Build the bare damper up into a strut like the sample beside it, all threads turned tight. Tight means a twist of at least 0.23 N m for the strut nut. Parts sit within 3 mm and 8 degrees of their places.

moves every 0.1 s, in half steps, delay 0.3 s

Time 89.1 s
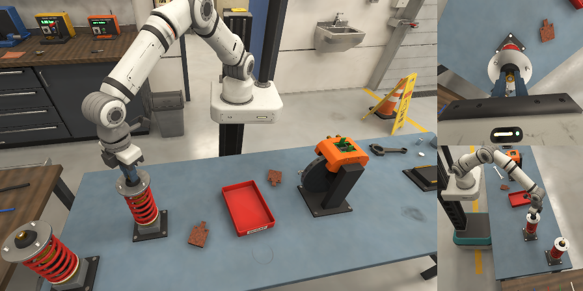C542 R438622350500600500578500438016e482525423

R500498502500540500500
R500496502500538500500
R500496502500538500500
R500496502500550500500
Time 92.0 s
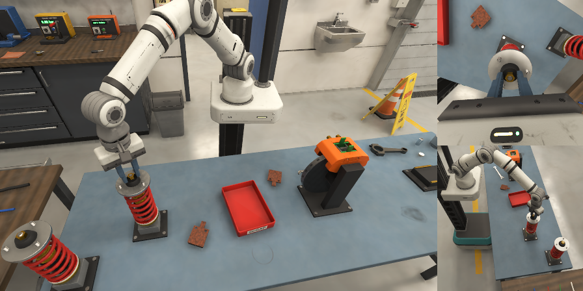C542 R438622351500600500430500429027e482525423

R500500500500386502500
R500500500500384502500
R500500500500384500500
R500500502502384500500
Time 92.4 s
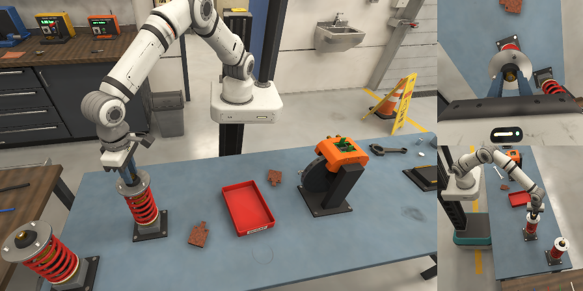C542 R438622351500600500503500400027e482525423

R500500502500384500500
R500498500500384500500
R500498500500386500500
R500500500500386502500
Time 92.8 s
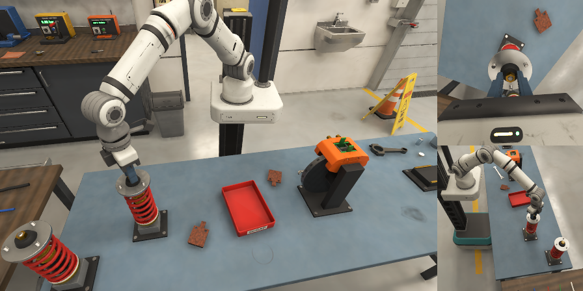C542 R438622351500600500574500433027e482525423

R500500500500384502500
R500498500500384502500
R500500500500384500500
R500500500500386500500
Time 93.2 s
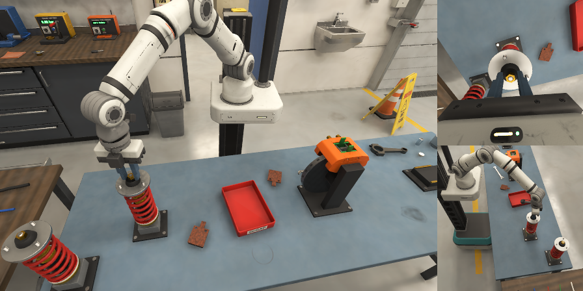C542 R438622351500600500600500507027e482525423

R500500500500386500500
R500498500500384502500
R500500502500384502500
R500500502500384500500
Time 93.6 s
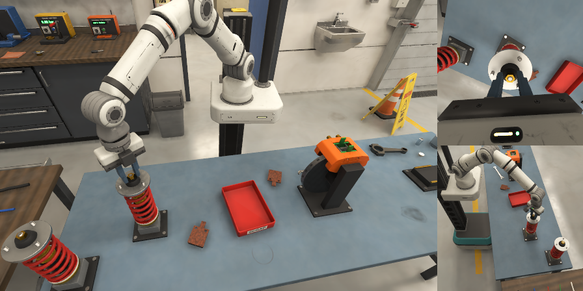C542 R438622350500600500564500577027e482525423

R500500500500386500500
R500500500500392500500
R500500500500430502500
R500498500500470500500
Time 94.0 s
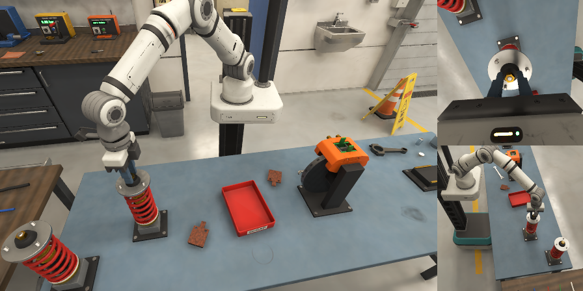C542 R438622351500600500489500599027e482525423

R500498500
R500500500500500500500
hold
R500500500500500500473
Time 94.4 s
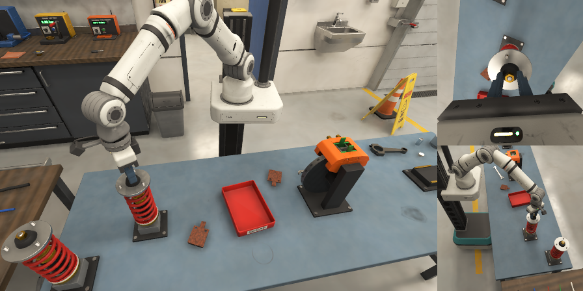C542 R438622351500600500442500581027e482525423

hold
hold
hold
R500498502
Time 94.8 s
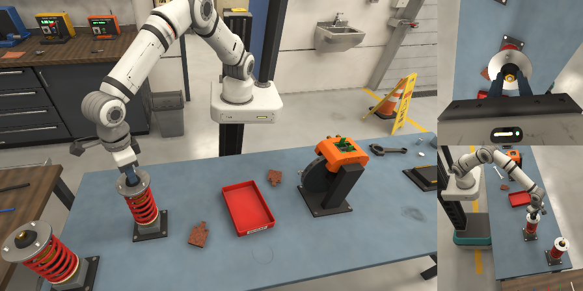C542 R438622350500600500441500581026e482525423

hold
R500498502500524500500
R500498502500568500500
R500498502500602500500
R500498502500614500500
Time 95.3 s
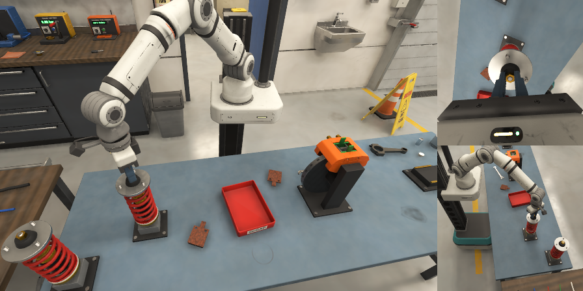C542 R438622350500600500441500581016e482525423

R500498502500614500500
R500498502500614500500
R500498502500616498500
R500498502500616498500
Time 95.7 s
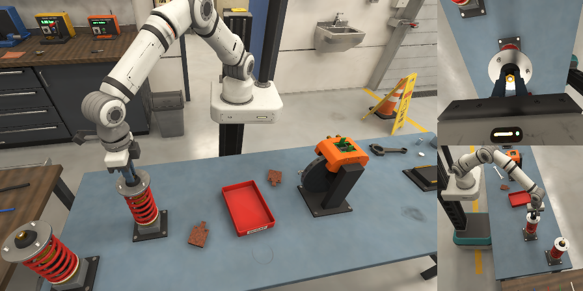C542 R438622350500600500497500600016e482525423

R500498502500616500500
R500498502500616500500
R500498500500616500500
R500498500500614500500
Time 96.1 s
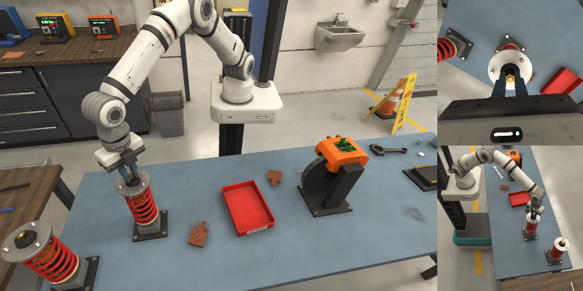C542 R438622350500600500570500572016e482525423

R500498500498614500500
R500498500498616500500
R500498500498616500500
R500498500500616498500
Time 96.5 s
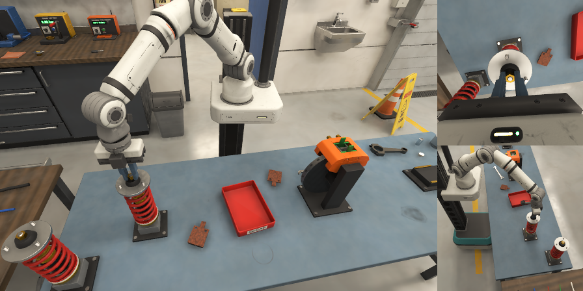C542 R438622351500600500600500499016e482525423

R498498500500616498500
R498498502498616500500
R498498502498614500500
R498498502500614500500
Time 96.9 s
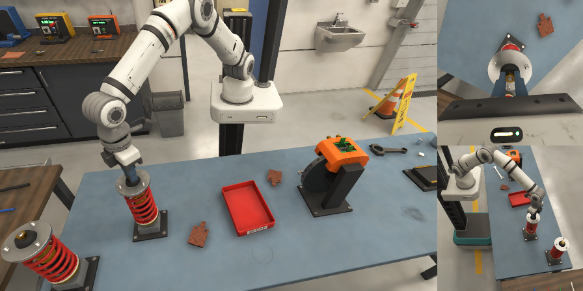C542 R438622350500600500569500427016e482525422

R498498502500616500500
R498496502500616500500
R498496502500616500500
R498496502498616500500
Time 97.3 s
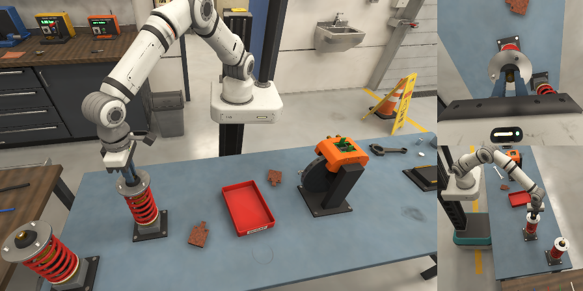C542 R438622350500600500496500400016e482525423

R498496502498616500500
R498496502500616500500
R500496502500592500500
R500496502500548500500
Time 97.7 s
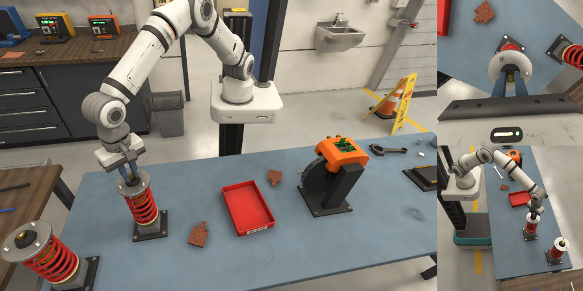C542 R438622350500600500425500434016e482525423

hold
hold
R500496502500500500511
hold
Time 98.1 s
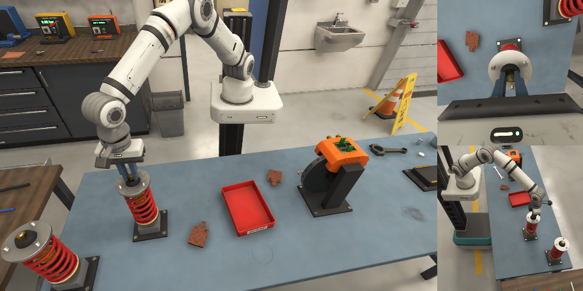C542 R438622350500600500401500489016e482525423

hold
hold
R500502500500492500500
R500500500500456500500
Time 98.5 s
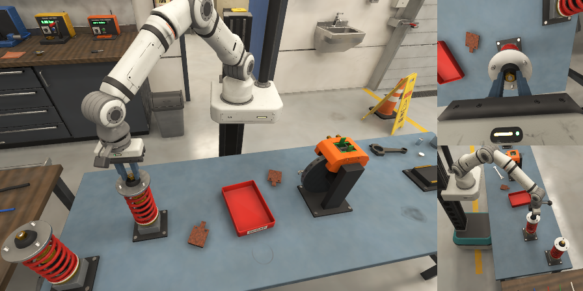C542 R438621351500600500400500490027e482525423

R500500500500414500500
R500500500500390500500
R500500500500386500500
R500500502500384500500
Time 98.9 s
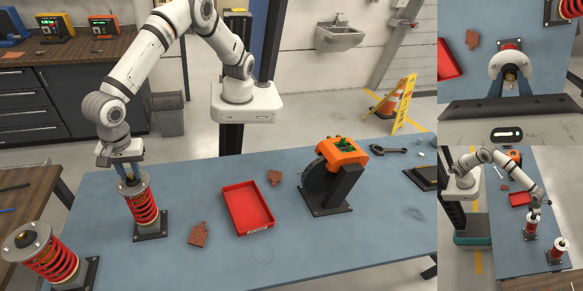C542 R438622351500600500402500479027e482525423

R500498502500384500500
R500500500500384500500
R500500500500386500500
R500500500500386502500
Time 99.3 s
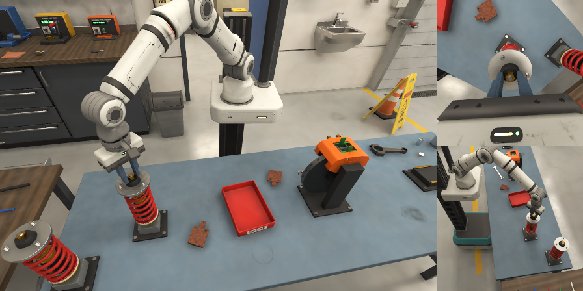C542 R438622351500600500445500416027e482525423

R500498500500384502500
R500498500500384500500
R500500500502384500500
R500500500500384500500
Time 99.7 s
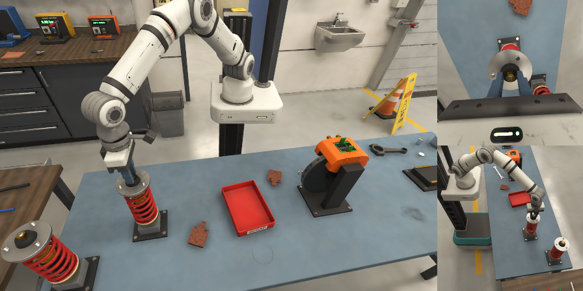C542 R438622351500600500522500403027e482525423

R500500500500384500500
R500498502500386502500
R500500502500386502500
R500500500500384500500
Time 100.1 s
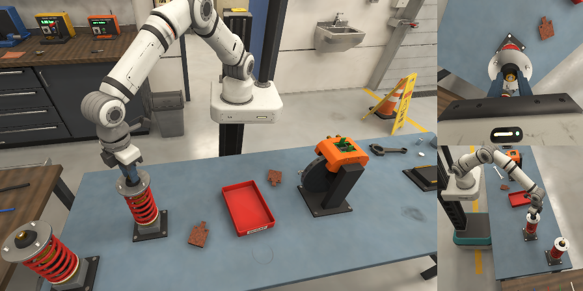C542 R438622350500600500586500449027e482525423

R500500500500384500500
R500500500500384500500
R500498500500386502500
R500498500500386502500
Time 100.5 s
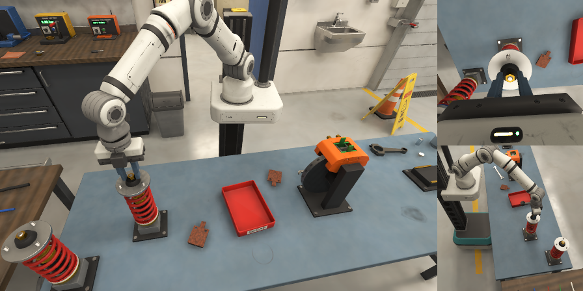C542 R438622351500600500596500527027e482525423

R500500500500384502500
R500500500500384500500
R500500500500384500500
R500500502500384500500
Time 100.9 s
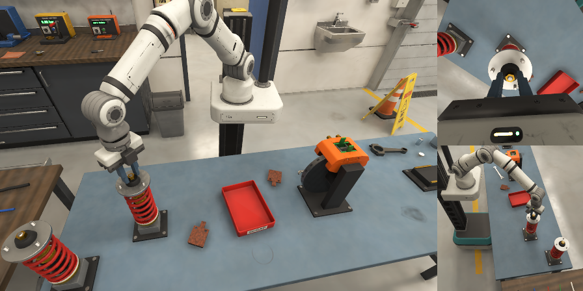C542 R438621350500600500548500588027e482525423

R500500502500392502500
R500498500500430502500
R500498500500472500500
R500500500
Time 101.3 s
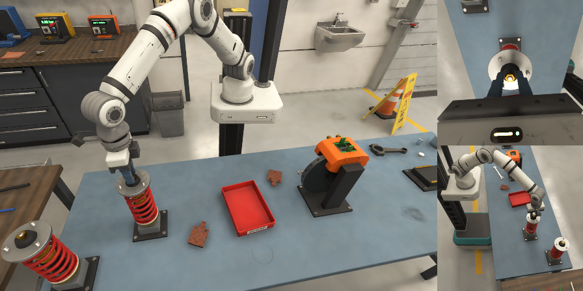C542 R438622351500600500469500595027e482525423

R500500500500500500500
R500500500
R500500500500500500473
hold
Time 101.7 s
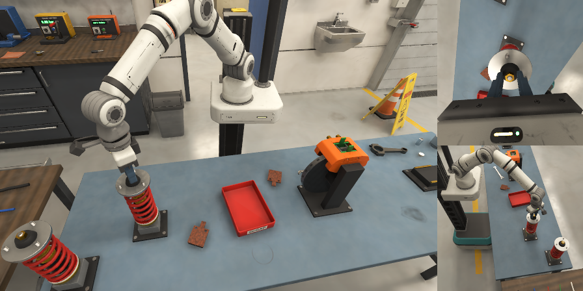C542 R438622351500600500442500581027e482525423

hold
hold
hold
hold
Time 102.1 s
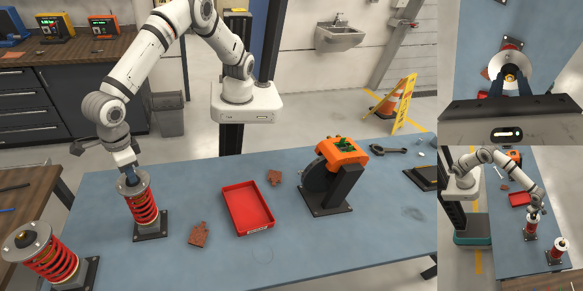C542 R438622350500600500441500581022e482525423

R500498502500524500500
R500498502500566500500
R500498502500600500500
R500498502500614500500
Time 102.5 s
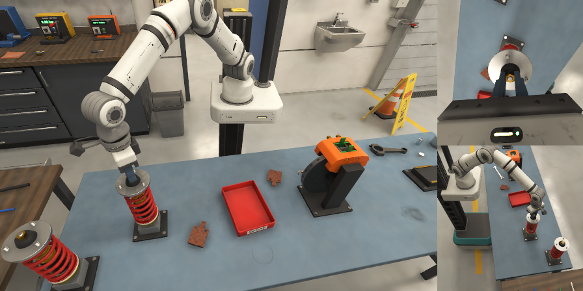C542 R438622350500600500441500581016e482525423

R500498502500616500500
R500498502500616498500
R500498502500616498500
R500498502500616500500
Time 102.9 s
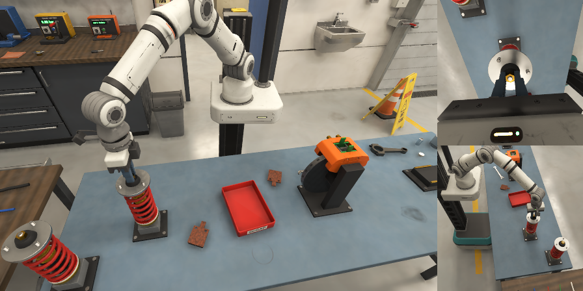C542 R438622350500600500496500600016e482525423

R500498500500616500500
R500498500500614500500
R500498500500614500500
R500498500498616500500
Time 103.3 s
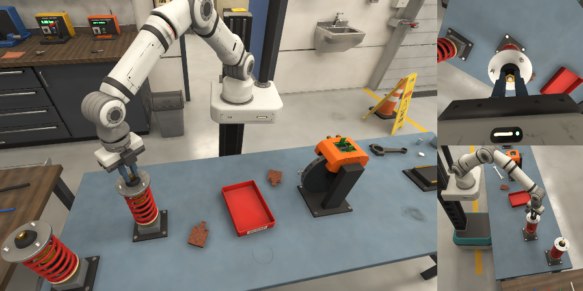C542 R438622350500600500570500571016e482525423

R500498500498616500500
R500498500500616500500
R500498500500616500500
R498498500498616500500
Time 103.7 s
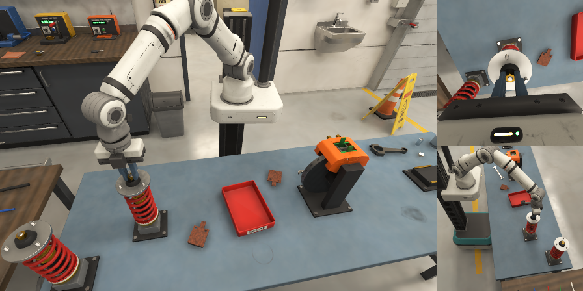C542 R438622351500600500600500499016e482525423

R498498500498598500500
R498498500498570500500
R498498500500548500500
R498498502500540500500
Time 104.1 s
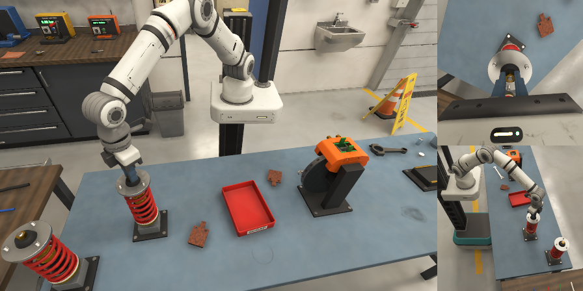C542 R438622351500600500569500427016e482525423

R498498502498538500500
R498498502498538500500
R498498502500554500500
R498498502500582500500
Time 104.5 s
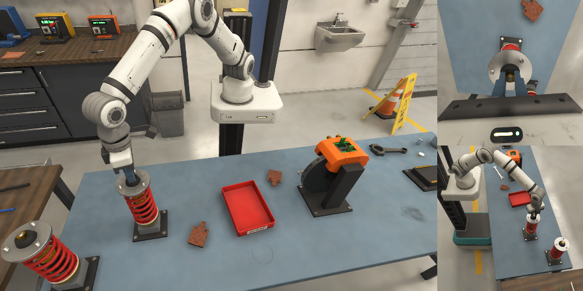C542 R438622350500600500534500406016e482525422

R498498502500604498500
R498496502500614498500
R498496502500616500500
R498496502500616500500
